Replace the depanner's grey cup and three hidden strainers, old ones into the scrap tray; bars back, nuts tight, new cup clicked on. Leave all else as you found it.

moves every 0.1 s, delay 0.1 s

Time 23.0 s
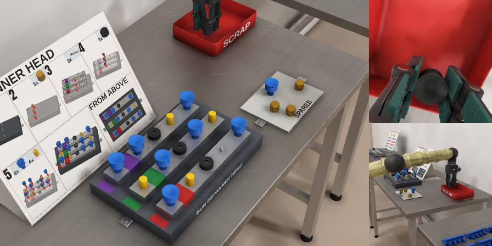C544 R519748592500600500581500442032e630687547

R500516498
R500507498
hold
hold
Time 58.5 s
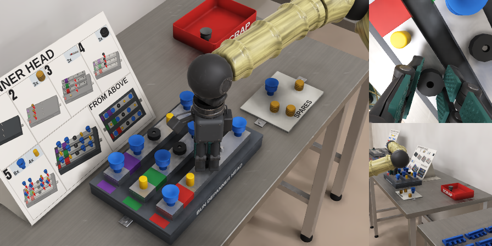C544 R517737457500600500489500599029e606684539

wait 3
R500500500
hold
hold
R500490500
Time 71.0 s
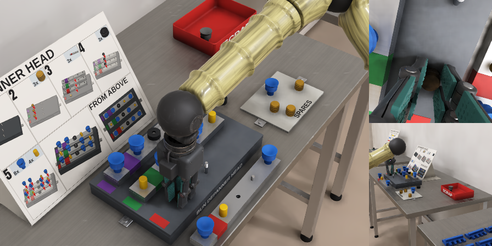C544 R504741439500600500581500441020e589667522

R500459500e507487496
R502456509e514488501
R505464527e522495509
R507479544e529504518
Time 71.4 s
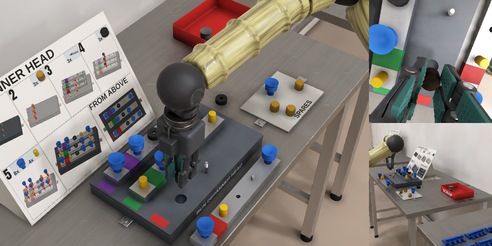C544 R505723446500600500581500442020e596662523

R508494555e531512523
R508502558e532516524
R508503559e532518523
R508504559e530518520
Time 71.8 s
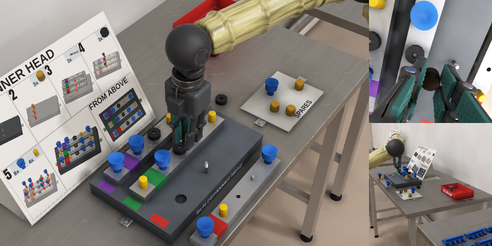C544 R508723471500600499581500441020e610669534

R509504559e529517518
R508504559e528518517
R508504559e527516515
R508505559e525516513
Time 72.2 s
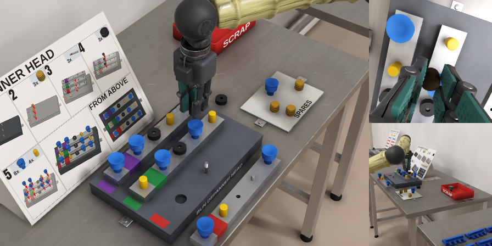C544 R512725497500600499581500441020e622677541

R509504559e524515511
R509504559e521514509
R508503558e519514508
R508503558e517513507
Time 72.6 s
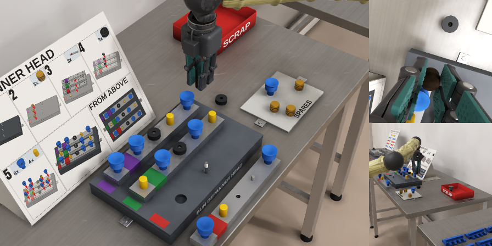C544 R515727520500600499581500442020e632684546

R508504559e515512506
R508504559e512511505
R508504559e510509504
R508504558e507509504
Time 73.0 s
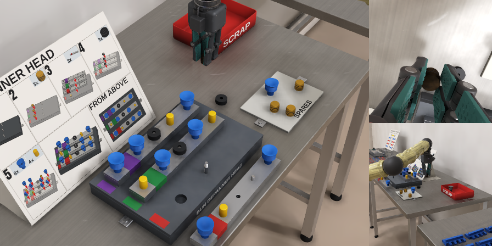C544 R518728546500600499581500441020e638688548

R508503559501500500500
R508503559
R508503559
R508503557501500500500e496505501
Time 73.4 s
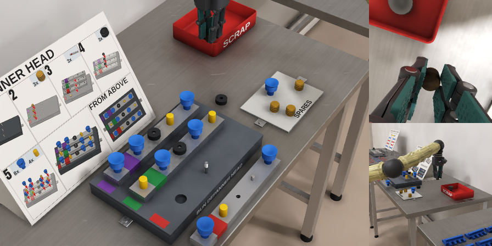C544 R522730575500600499581500442020e639691549

R508503557e492506501
R506503550e491503500
R504502538e492501499
R503501522
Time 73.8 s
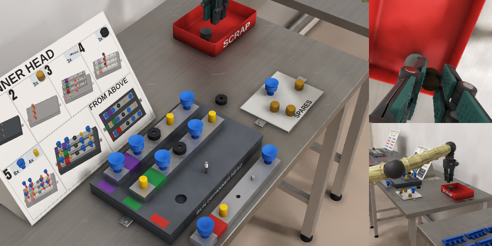C544 R525732595500600499581499441020e636692549

R501499508
hold
hold
R499499498
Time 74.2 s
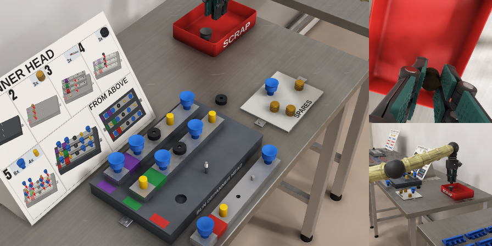C544 R525731595500600500581500441020e635692549

hold
hold
R500500500
hold
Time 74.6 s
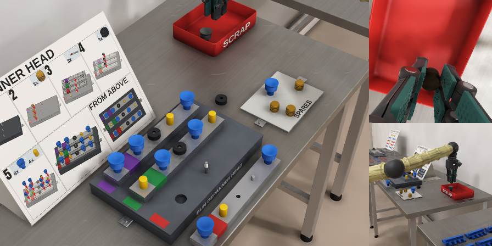C544 R525732596500600500581500441020e635692549

hold
R499498498
hold
R501500501
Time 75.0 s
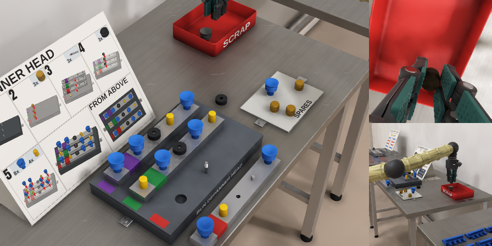C544 R525731595500600500581500442020e635692549

R506503507
R510508512
R509522510
R505534505
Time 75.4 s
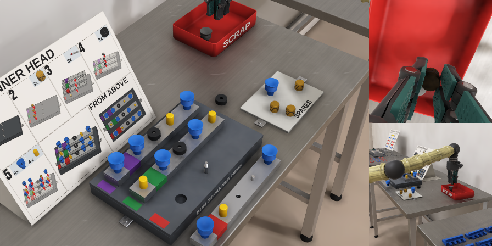C544 R528736599500600500581500442020e637694550

R501535501
R499528499e504513503
R500519499
R500512499
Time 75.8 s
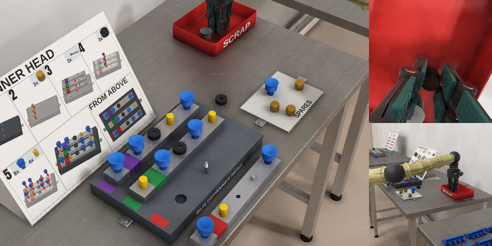C544 R528749600500600500581500441020e638699551

R500505498
hold
hold
hold
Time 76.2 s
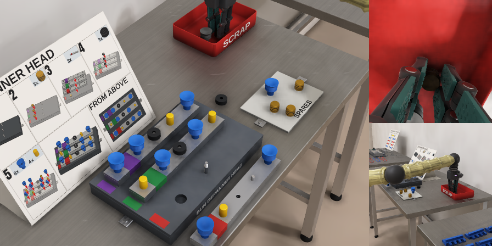C544 R528750600500600500581500442020e639699551

R500501499500500500515
hold
hold
hold
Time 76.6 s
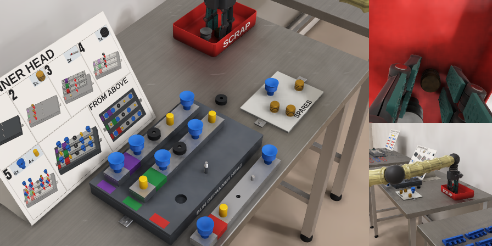C544 R528751600500600500581500442035e639700551

R500496498
R499485498
R501472497500500500507
R510464487
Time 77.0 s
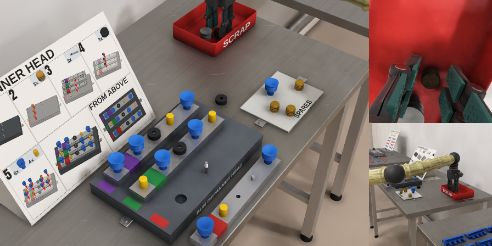C544 R528745600500600500581500442040e639697551

R520465475
R531477463e541507503
R538492455e549517504
R542502453e549522503
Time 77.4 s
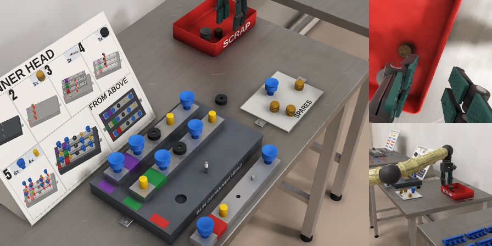C544 R540735585499600501581501441042e655699552

R542503453e546524501
R542502452
R541501451
R541501450
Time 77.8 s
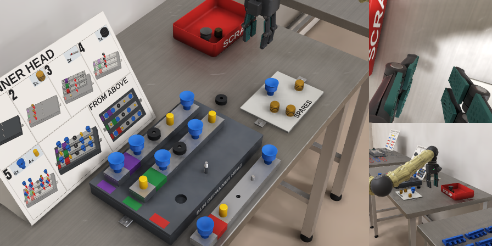C544 R558736565499600501581502442042e675710551

R541501450
R540501451
R536502455
R527508467
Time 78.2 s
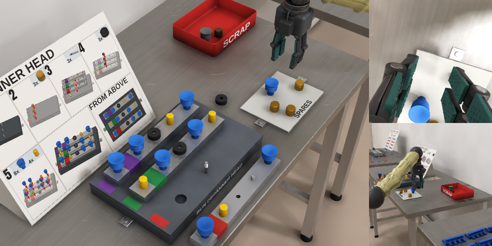C544 R575737545499600501581502442042e689722549

R517512481
R508510492
R503504497
hold
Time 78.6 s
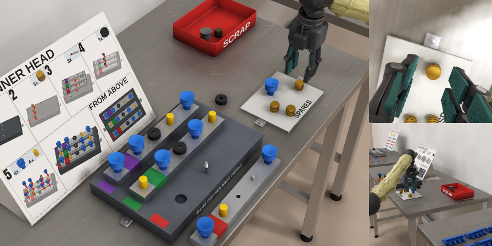C544 R580740540499600500581501441042e693726548

hold
hold
hold
R501511498
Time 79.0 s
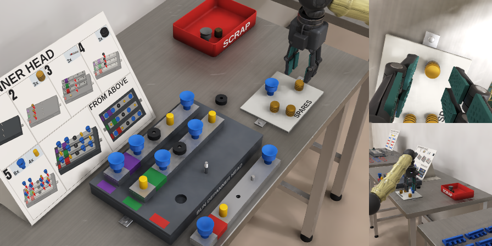C544 R580740540500600500581500441042e693726548

R501522497
R501522497
R501516499
R500508499
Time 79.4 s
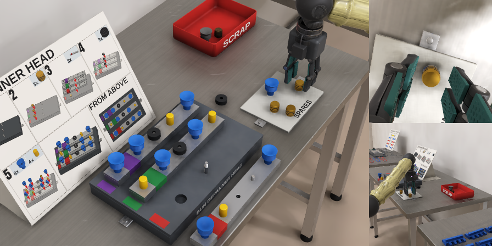C544 R581749539500600500581500441042e695729547

hold
hold
R500500499
R500500499500500500468
hold
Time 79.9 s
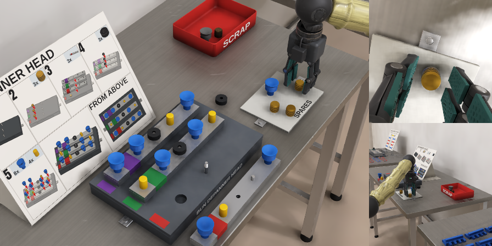C544 R581749539500600500581500441042e695730547

hold
hold
hold
hold
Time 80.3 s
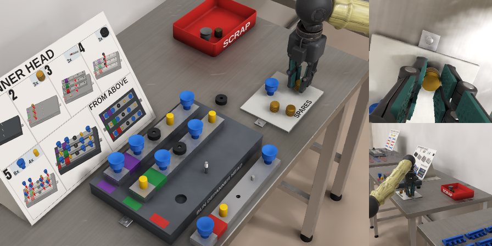C544 R581749539500600500581500441021e695730547

R500497500
R500485500
R500470499
R500454498
R497446496
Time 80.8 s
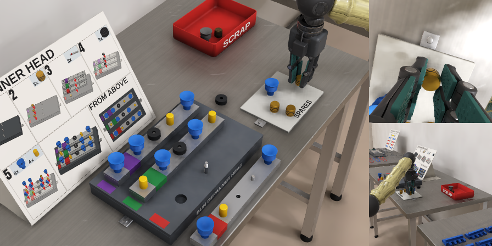C544 R581741539499600500581500441021e692726548

R487454482
R475468468
R467484458
R464494453
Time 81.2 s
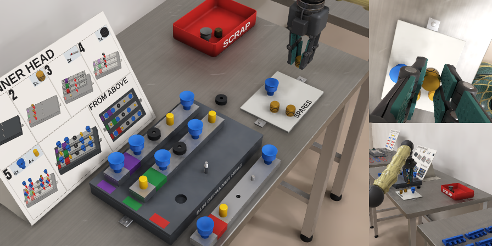C544 R572723528500600500581500441021e681711550

R463499451e463467502
R463499452e460467500
R462499452e457467498
R463499451e456467496
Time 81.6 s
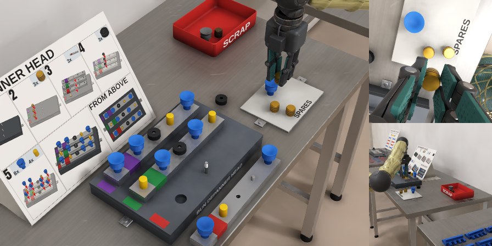C544 R556723507501600500581500441021e664696550

R463499451500500501500e455468494
R463499451
R462499451
R462499451e450471486
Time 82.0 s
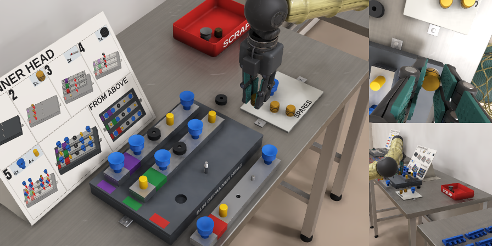C544 R540722486501600501581500441021e643681546

R463500452e449474483
R463500452e449475480
R463499452e449477478
R462498451e449479475
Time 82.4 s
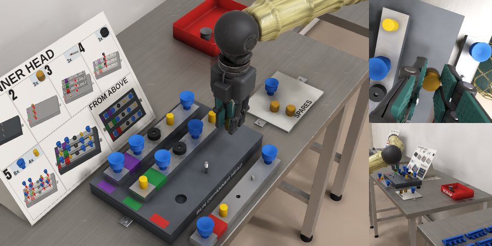C544 R526722468501600501581500441021e620669537

R462499451e450481473
R463501452e451484471
R465507455e453488472
R468516459e458495475
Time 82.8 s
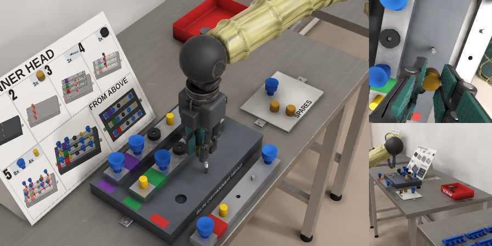C544 R511722447501600501581500441021e599662525

R480530475e471505487
R492539492e485513500
R499534500e494513506
R500522501e498510505
